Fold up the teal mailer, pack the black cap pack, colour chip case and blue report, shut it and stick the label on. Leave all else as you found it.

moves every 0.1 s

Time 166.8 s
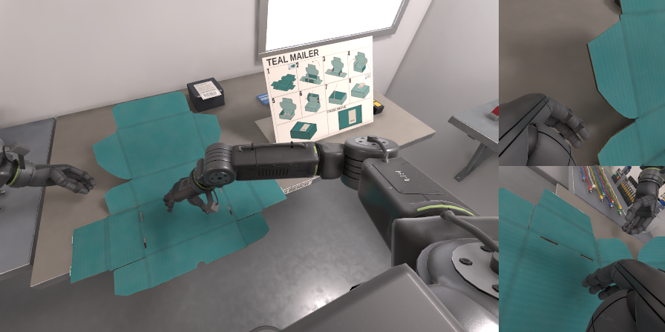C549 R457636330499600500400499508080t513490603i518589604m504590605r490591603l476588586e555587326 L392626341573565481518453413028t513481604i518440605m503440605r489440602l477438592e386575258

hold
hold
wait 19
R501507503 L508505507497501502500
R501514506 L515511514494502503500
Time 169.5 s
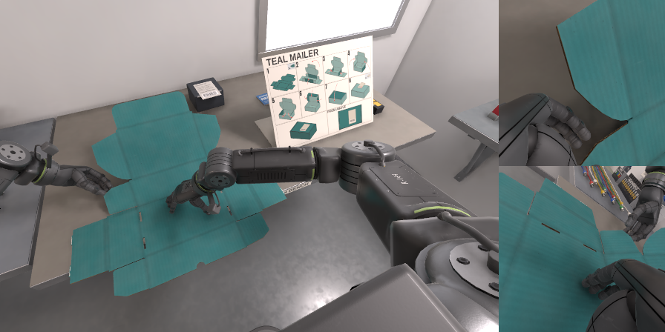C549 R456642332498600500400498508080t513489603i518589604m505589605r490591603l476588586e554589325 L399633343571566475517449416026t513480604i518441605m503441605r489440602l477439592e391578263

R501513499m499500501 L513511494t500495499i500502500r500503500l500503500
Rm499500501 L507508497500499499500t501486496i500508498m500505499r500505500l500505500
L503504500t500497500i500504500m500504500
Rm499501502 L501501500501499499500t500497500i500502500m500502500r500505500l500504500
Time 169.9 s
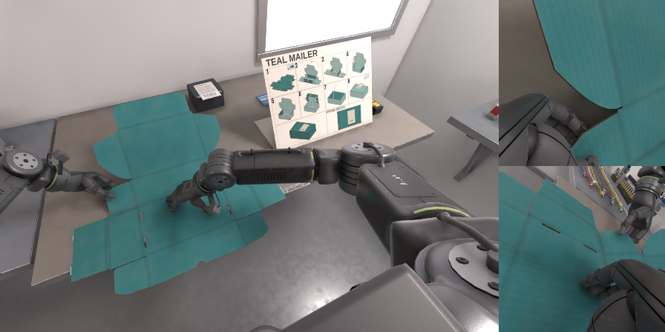C549 R456642333497600501400497508080t512488603i518589604m504589604r490591603l476588586e554590326 L403636343571566475518449416014t513471603i518446604m503444605r489444602l477443592e390580262

Lt501490497i499506499m500504499r500504500l500504500
Rt500503501 L500499499t499501501i500502500m500504500r500504500l500505500
Rm499502503 L501499500501500500500t499501502i500503501r500504500
L500499500501499499500t499504503i500496501m500503501r500505500l500505500
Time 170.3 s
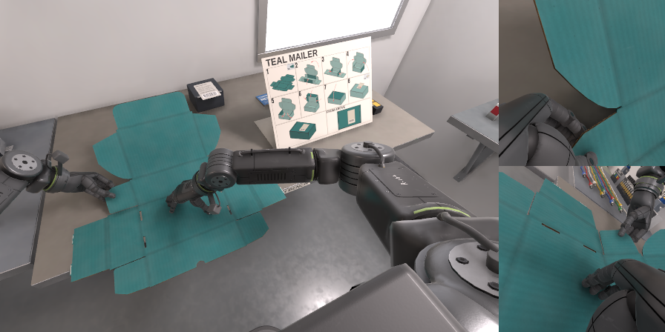C549 R456642333497600501400497508080t513488603i518589604m504589604r490591603l476588586e554590326 L403636343572566476518450415007t513468603i517449605m503448605r489449602l477448592e389580261

Rt500503501 L500499500502499499500t500499501m500504500r500505500l500506500
Rt500503501m498503502 Lt500495500m500505500r500505500l500506500
Rt500504501 L499500500t500494500m500505500r500505500l500505500
L499500499501499499500t500495500m500505500
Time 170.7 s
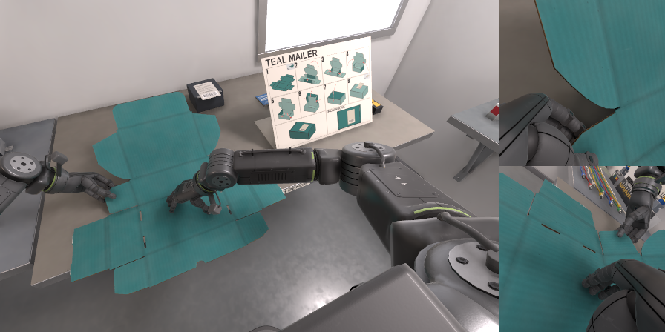C549 R456642333496600501400496508080t513489603i518589604m504589605r490591603l476588586e554590326 L403635343572566478518451415005t513467605i517445605m503453605r489456602l476455592e388581260

Rt501504501 L500498496507497497500t500496500i500501500r500501500l501500500
Rm498503501 L501495493513495494500t501487494i500508498m500503498r500498500l501497500
Rt501505501 L502493489519494493500t503478488i500513496m501505496
L503491486521495494500t504473483i500516494m501508495
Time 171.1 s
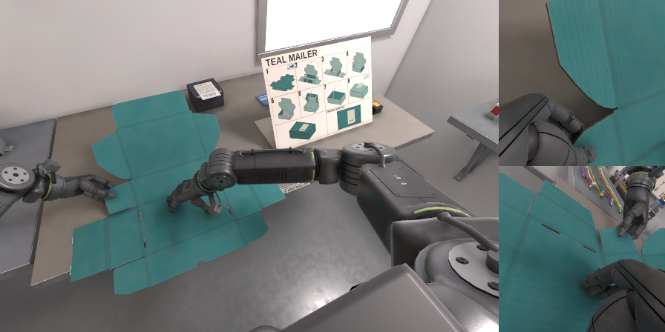C549 R456642333496600501400496508080t513489603i518589604m504589606r490591603l476588586e554590326 L403634341576564490520461410000t514462603i517447605m503455605r489456602l477454592e384583252

Rt501506501m498504501 L504492485522497498500t503473483i499517493m501509495e483508455
Rt501506501 L505492485522499502500i499518492m500510494
Rm497503501 L505494488518504504500i499519492m500511494r500501500l500501500
Rt500504500 L503496491514510504500
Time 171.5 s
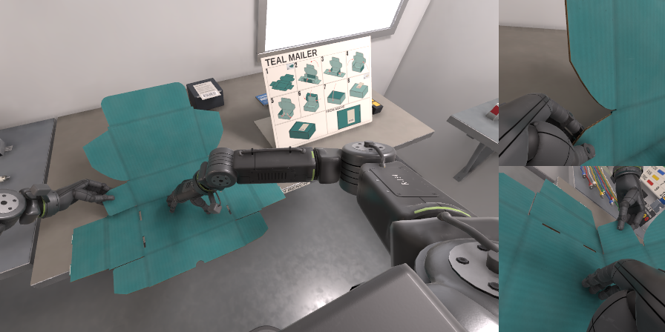C549 R456642333497600501400497508080t513490603i518589604m504590606r490591603l476588586e554590326 L405632337576564506522483404000t515460602i516447605m502455604r489455602l477453592e379586238

L501497496509517502500m503510496
L500499499507521501500
L499499501505523501500
L500498502505522501500t499474483m500510494
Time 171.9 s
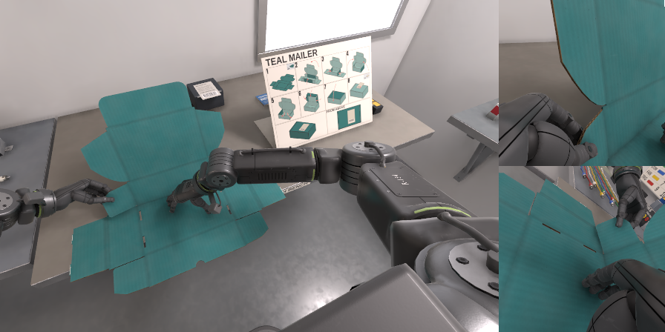C549 R456642333497600501400497507080t513489602i518589604m504590605r490591603l476588586e554590326 L406631335574567497500495400000t518460603i515448605m505455605r489456602l477454592e381589241

Rm497502500 L501498501503516500500
Lt496474484i502519492
hold
Lt496476485i503520492m501509495
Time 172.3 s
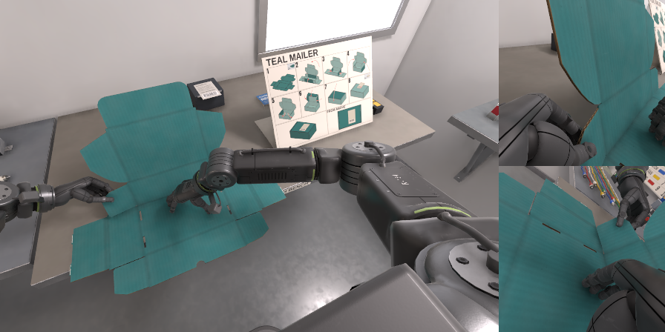C549 R456642333497600501400497507080t513489602i518589604m504590605r490591603l476588586e554590326 L406631335573567490487498401000t517460602i514447605m503456604r489456602l477454592e384589245

hold
hold
Rm497502502 L502498504504505504500t495475484i502521491
L502497508508510509500t493480488i503517493m502507496
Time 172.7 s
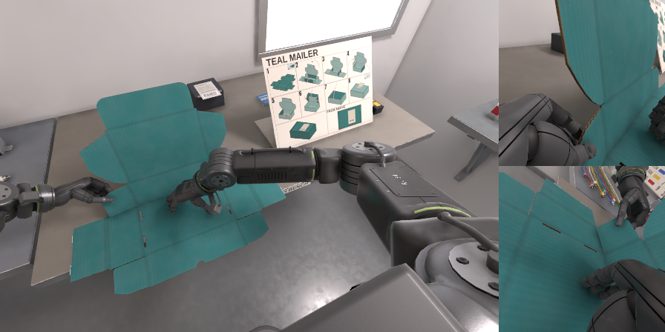C549 R456642333497600501400497507080t513489602i518589604m503590604r490591603l476588586e554590326 L406632335572568490487499401000t517460603i516447605m502457604r489456602l477454592e384589245

Rm497502502 L503497512511513512500t492482490i501515494m502505497
L503496513512515513500t492481490i496509496m502506497
L504498513513514512500t493483491i497506498m502506497
L505499514514514512500t494484492
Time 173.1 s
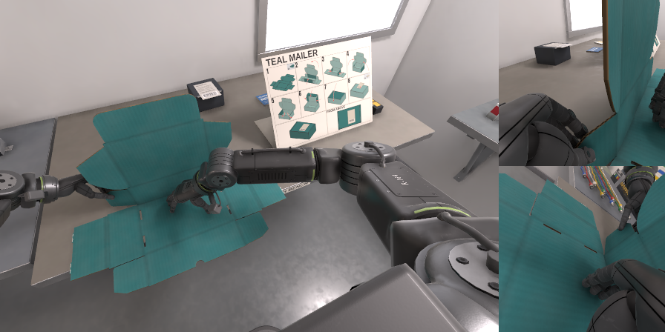C549 R456642333497600501400497508080t512489602i518589604m503590605r490591603l476588586e554590326 L406631339560580490470510405000t512463603i518450604m503455605r489456602l477454592e386588251

Rt501504501 L506500514515513512500t496485493
L507500515515513512500t497487494
L510501515515513511500
Rm499502501 L513501516515514509500i501505498r501502499
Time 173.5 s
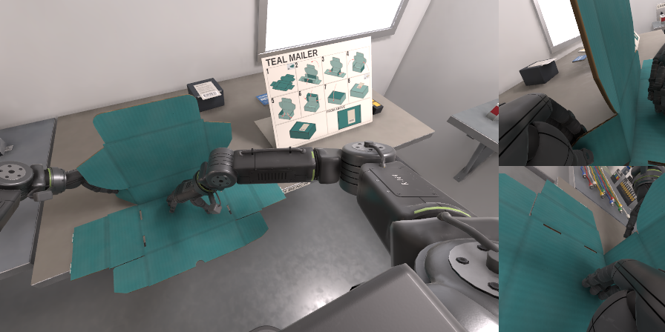C549 R456642333497600501400497508080t512489602i518589604m503590605r490591603l476588586e554590326 L407631343549587496456520412000t510463603i517451604m504454605r489455603l477454592e389588256

L516502515516515508500t499487495i501504499r501504498e511499514
Rt502504501 L518502514516515507500
L519502512516515507500t501487495i500501500r501508496
L519502509516513506500t502489496m500506497r501507497
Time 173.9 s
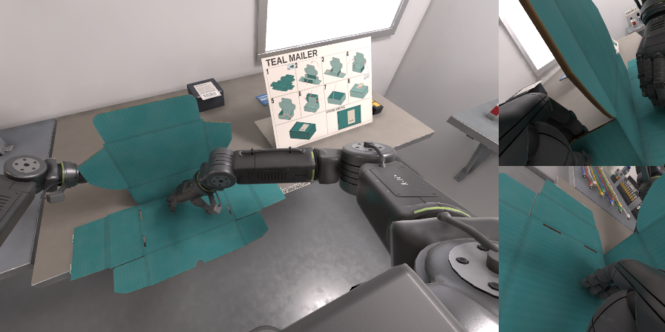C549 R456642334497600501400497508080t513489602i518589604m503590605r490591603l476588586e554590326 L412632349540592506437532429000t507465604i518454603m504453606r489450604l477454592e393588260

L514502506t502496499i500499500m500502499r500504499
R501513499 L507501503t502499500m500499500r500502499
L502500502500500500500t503499500i500498500r500502499l500499500
L499500501t503497499i500499500r501503499
